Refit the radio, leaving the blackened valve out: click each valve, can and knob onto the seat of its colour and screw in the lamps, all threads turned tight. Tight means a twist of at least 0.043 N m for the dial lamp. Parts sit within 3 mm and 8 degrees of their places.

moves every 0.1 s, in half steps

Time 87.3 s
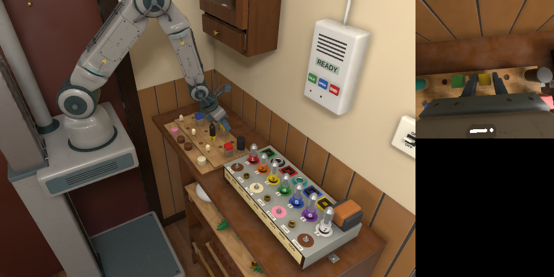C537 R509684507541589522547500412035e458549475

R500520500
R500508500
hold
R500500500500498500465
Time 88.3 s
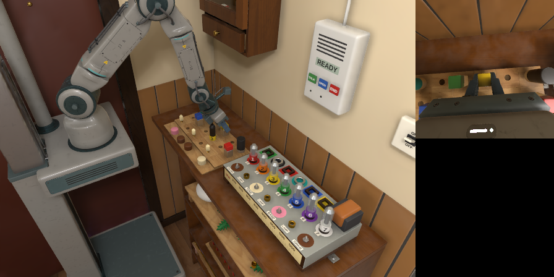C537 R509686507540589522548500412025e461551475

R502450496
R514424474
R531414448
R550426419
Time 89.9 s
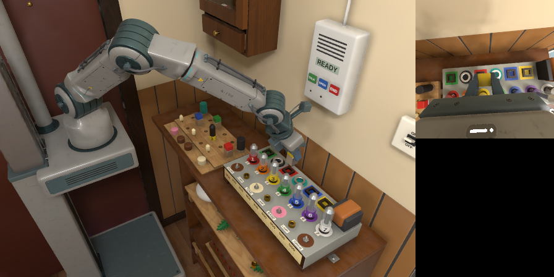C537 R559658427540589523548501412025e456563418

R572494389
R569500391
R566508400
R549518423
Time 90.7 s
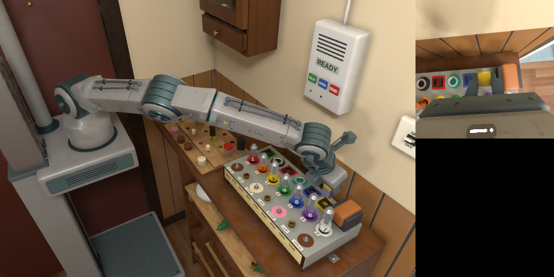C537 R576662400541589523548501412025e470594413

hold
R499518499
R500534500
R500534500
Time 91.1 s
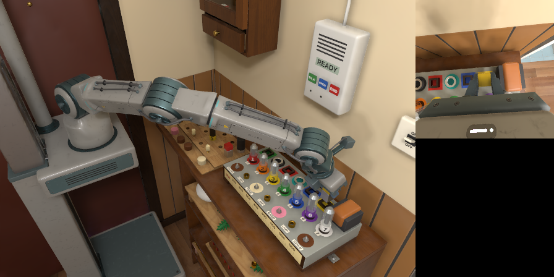C537 R576667400541589523547501412025e470595413

R500524500
R499526501
R499536501
R500542500
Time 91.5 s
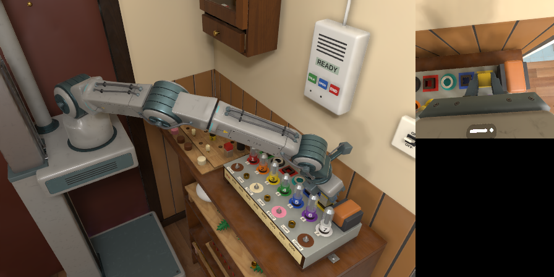C537 R576670400541588523547500412025e470597412

R501554501
R501556501
R501556501
hold
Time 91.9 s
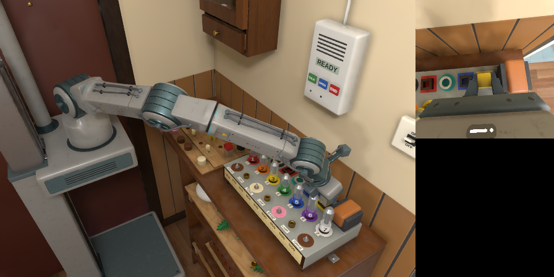C537 R576672400543587523547500412026e470599412

hold
R500530500
R500516500
R501504501
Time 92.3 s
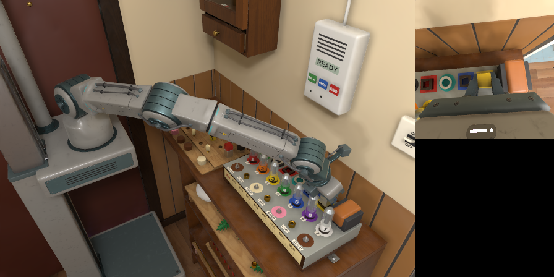C537 R576672400542588523547500412025e470598412

R501496501
R501494501
R500494500
hold
R500494500
R500494500500500503511
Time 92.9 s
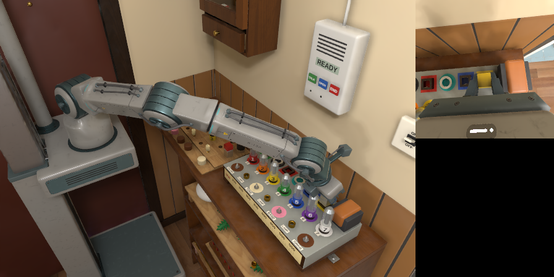C537 R576672400542588523547501412025e470598412

hold
R499494501
R499478501499498501500
R499452501
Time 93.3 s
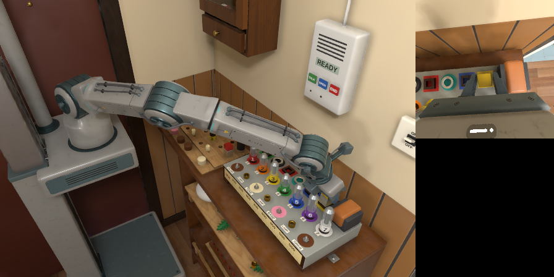C537 R576669400541588523548501412036e470597413

R497422503
R492408510
R473428536499500501500
R452460566
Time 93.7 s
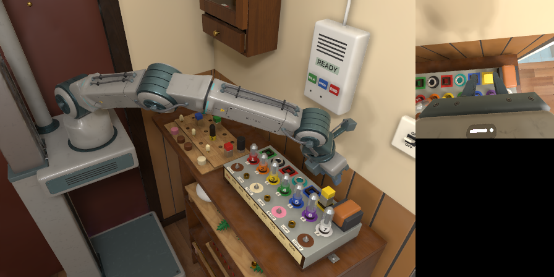C537 R574653403540589522548500412036e466584414

R434486590498500504500
R425500601498500507500e449404522
R421512607497500508500e456416532
R419516607497500508500
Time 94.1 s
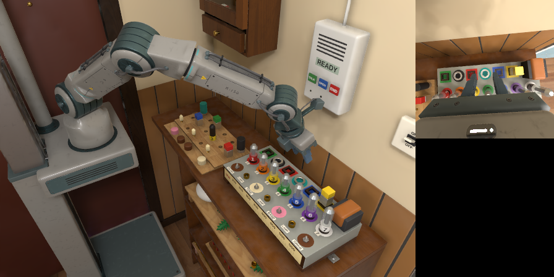C537 R560651421538590521547500412036e456562418

R419520607498500507500
R420520608498500507500
R420520608495498507500
R421518607495498507500
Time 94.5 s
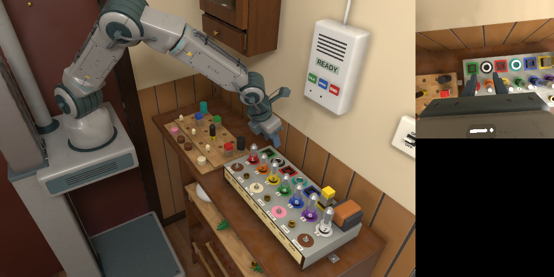C537 R543655444534592518547500412036e450549431

R421518607498500507500
R421520607498500507500
R421520607498500507500
R421518607495500507500
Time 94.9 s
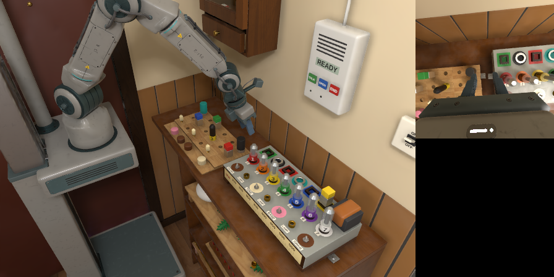C537 R524660470529594516547500412036e447541446

R423518605495500507500
R421518607498500507500
R421518607498500507500
R421518607497498506500
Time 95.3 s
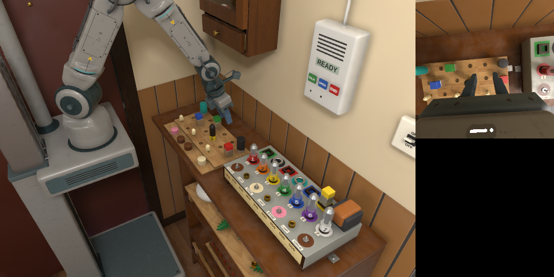C537 R507664493525596513547500412036e443536465

R421520607497498506500
R423524605498500507500
R424532604497500508500
R427540599
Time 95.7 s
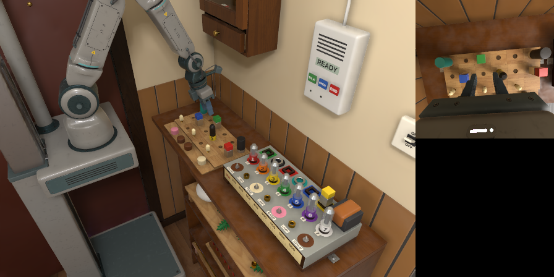C537 R490669515520597511547500412036e439536484

R446542574498500504500
R467538544498500504500
R486524518
hold
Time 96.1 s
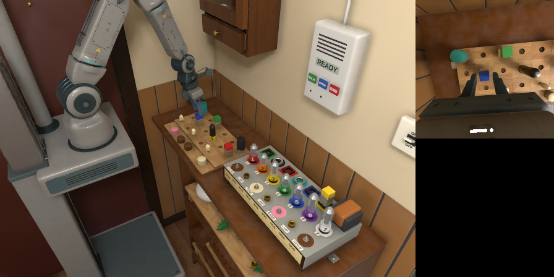C537 R482677526518598509547500412036e439540497

hold
hold
hold
hold
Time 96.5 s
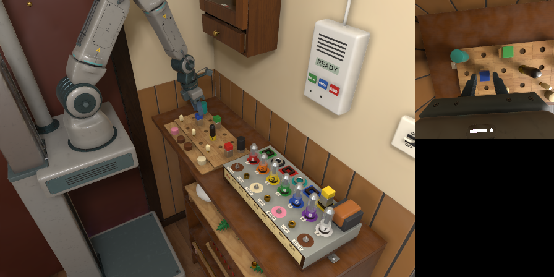C537 R482677526518598510547500412036e439540497

R500530500
R503558500
R503562500
R500548500
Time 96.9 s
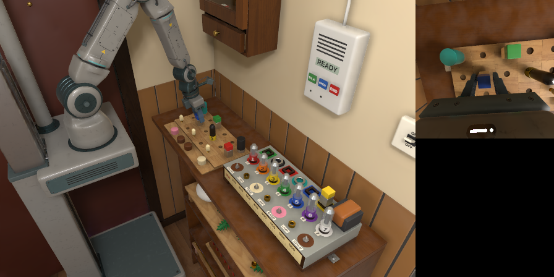C537 R482687526518598509547500412036e444546502

R497526500
R500510500
hold
R500500497500500500464
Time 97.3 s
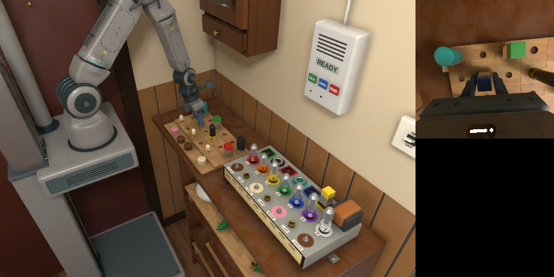C537 R482690526518598510547500412036e446549504

hold
R500498500
hold
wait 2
R500478500
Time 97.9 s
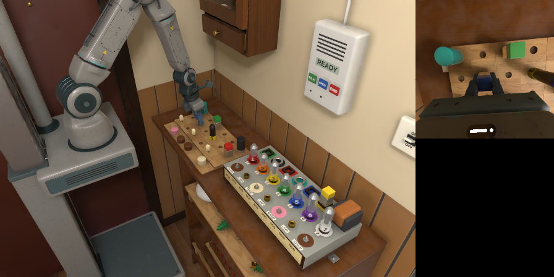C537 R482689526518598510548500412025e446549504

R502452496
R514426471
R528414445
R542418418
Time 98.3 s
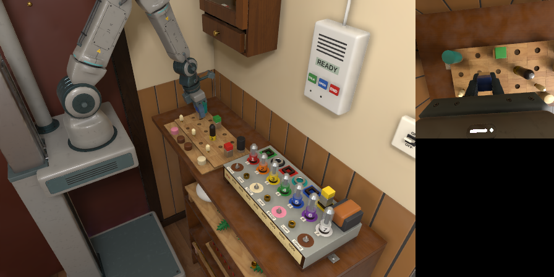C537 R485675520518598510548500412025e441539491

R548428402
R553436395
R554442394
R556448392
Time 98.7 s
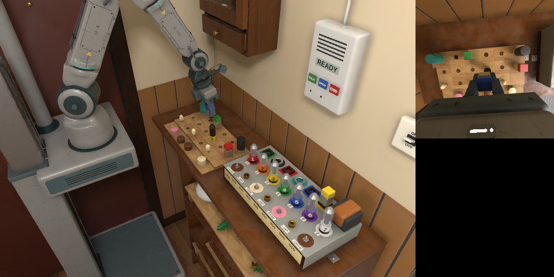C537 R496661498518598510548500412025e437533470

R557452391
R563456391
R566460391e506508441
R572468391e517514444
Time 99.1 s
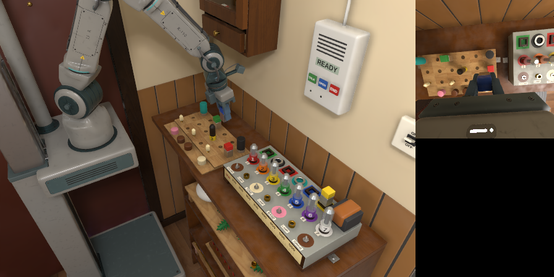C537 R509651475517598510548501412025e436533456

R574474392e526522449
R578482396e535530449
R583490398e543538450
R588498401e552546450
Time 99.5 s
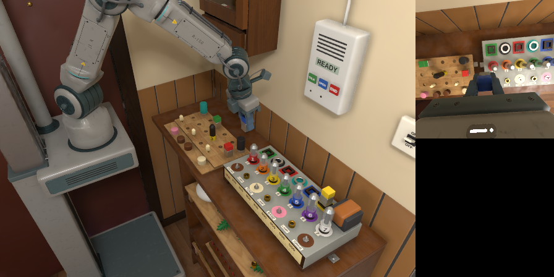C537 R526647452517598511548501412025e443539444

R591504404e557556453
R592510405e562566455
R595516408e566578456
R595524411e568590459
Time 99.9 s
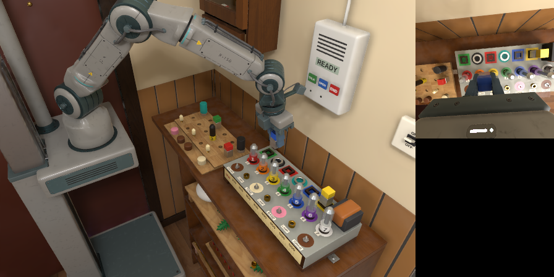C537 R546649432517598511548501412025e457553434

R595532414e570604464
R589544419e569616469
R580556427
R555558450
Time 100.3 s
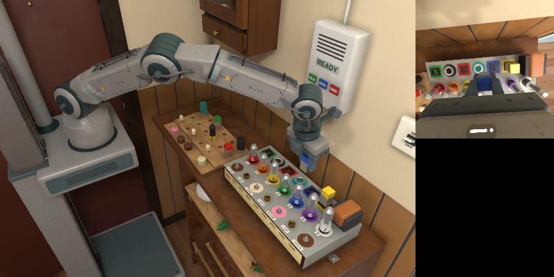C537 R565658414517598511548502412025e472579427

R528552477
R512528495
R504510502
hold
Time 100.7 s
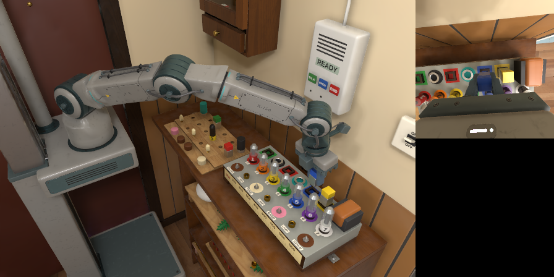C537 R569666411518598510547501412025e475588427

hold
R500516500
R500534500
R500536500
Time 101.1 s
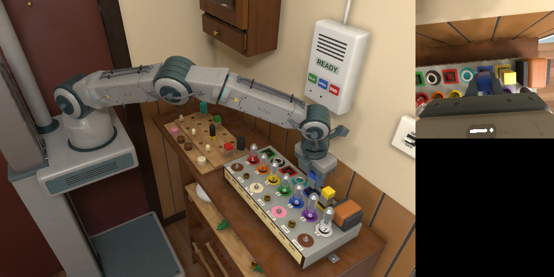C537 R569669411518598510547501412025e476589427

R500526500
R500526500
R500534500
R500538500
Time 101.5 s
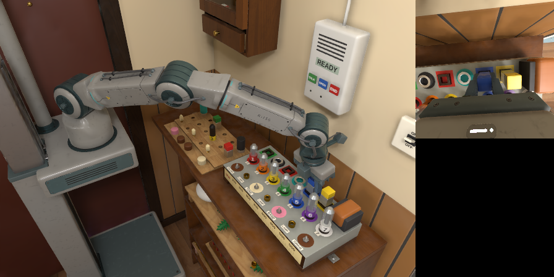C537 R569674411518598510547500412025e476592426

R501550501
R501552501
hold
hold
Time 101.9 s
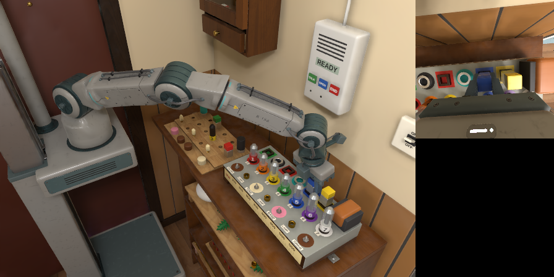C537 R569674411519598511547500412025e477593426

R500532500
R500516500
R499504501
R499496501
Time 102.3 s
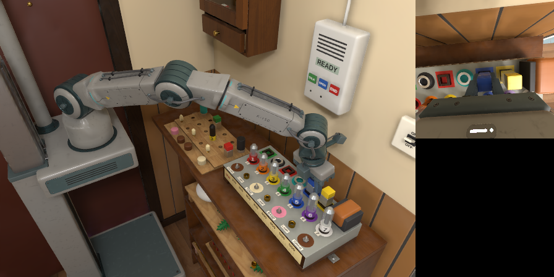C537 R569674411519598511547500412025e476591426

R499494501
hold
hold
R500494500500500503511
hold
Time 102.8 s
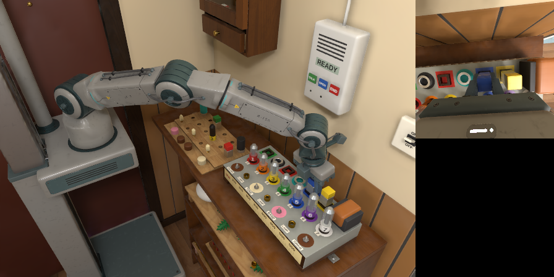C537 R569674411519598511547501412036e476591426

hold
hold
R499490501499500501500
R499468501
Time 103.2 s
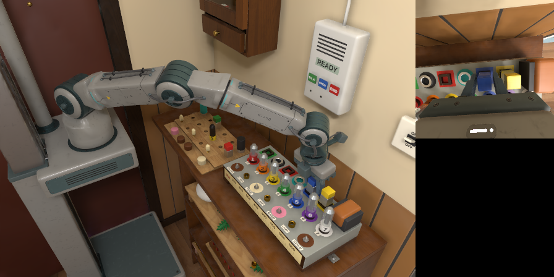C537 R569673411518598510547501412036e476591427

R499438501
R497410500
R484412518
R457442548
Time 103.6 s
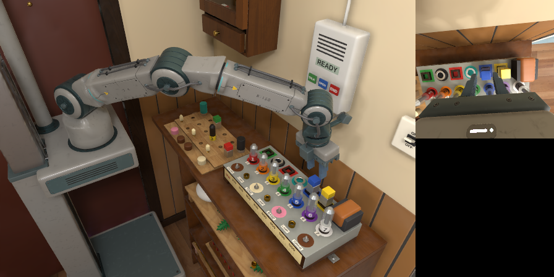C537 R568657412518598510547500412036e473581428

R434474573
R419492590
R413504595
R411512598e448422532
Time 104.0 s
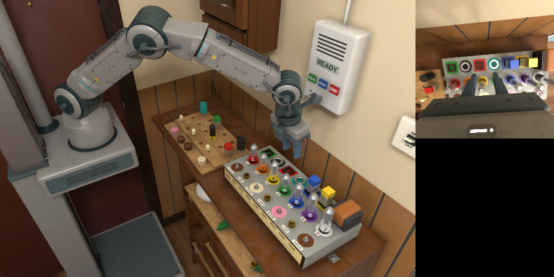C537 R552653430518598510547500412036e461558434

R412518596
R412518596
R413518598501500501507
R413518598
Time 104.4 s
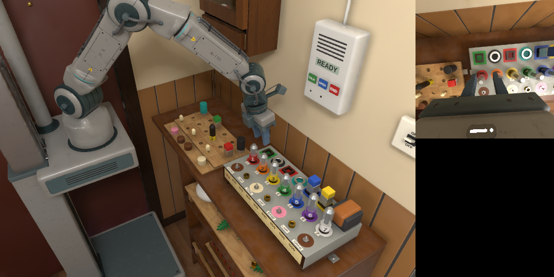C537 R533657451518598510547500412043e452545443

R412518596
R413518595
R415518597
R415518597
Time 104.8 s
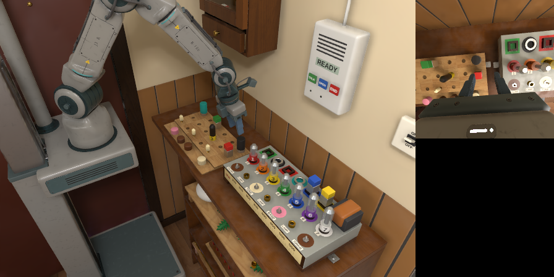C537 R514661472518598510547500412043e445538454

R413518598
R416516598
R419516601
R424516604
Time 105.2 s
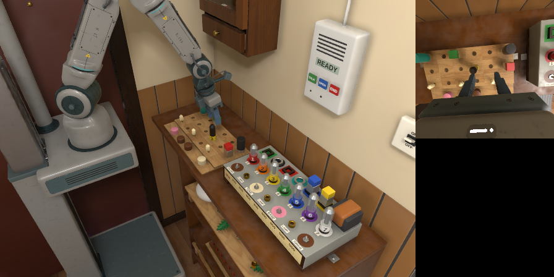C537 R496664493518598510547500412043e439534468

R431516609
R439514615
R456512621
R480508626
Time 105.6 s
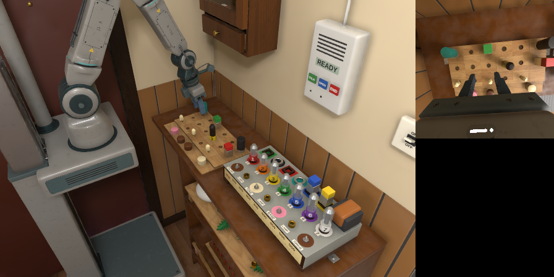C537 R483667517518598509547500412043e434534486

R504510626
R521516621
R524526597
R516536559
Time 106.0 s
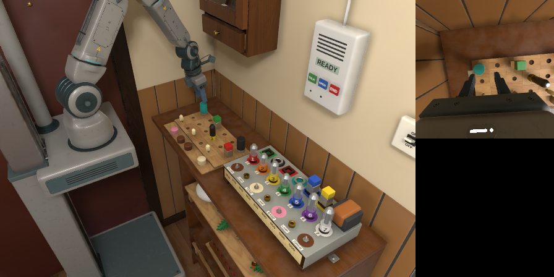C537 R486671543518598509547500412043e437541503

R506532524
R503516506
hold
hold
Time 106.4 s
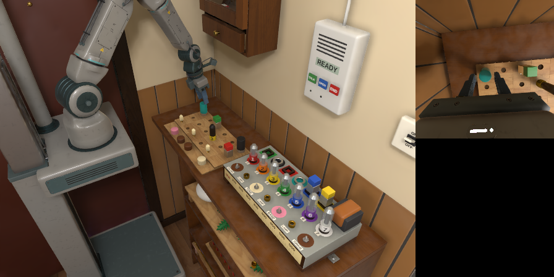C537 R486675546518598509547500412043e439545506

hold
hold
R500524500
R500550500
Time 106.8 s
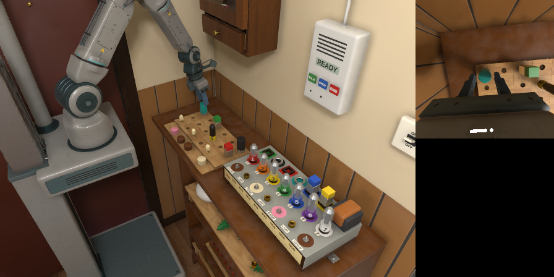C537 R486679546518598509547500412043e440546507

R500554500
R500542500
R500522500
hold
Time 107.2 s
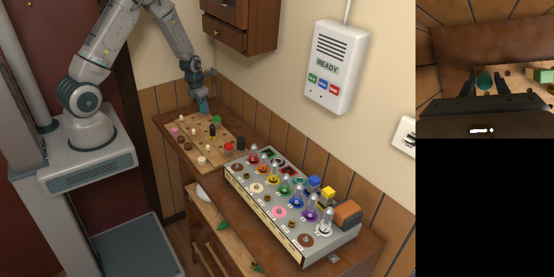C537 R487686546518598509547500412043e443551512

R500500500
R499500499500500500460
R500500500500500500460
R500500500500500500469
hold
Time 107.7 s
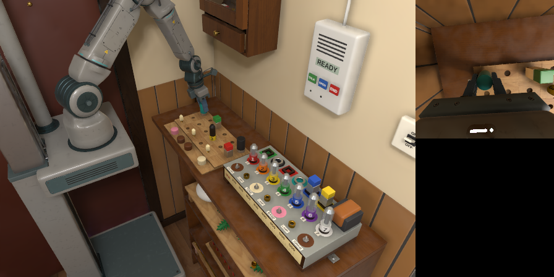C537 R487686546518598509547500412031e443551512

hold
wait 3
R500478500
R499454496
R490428471
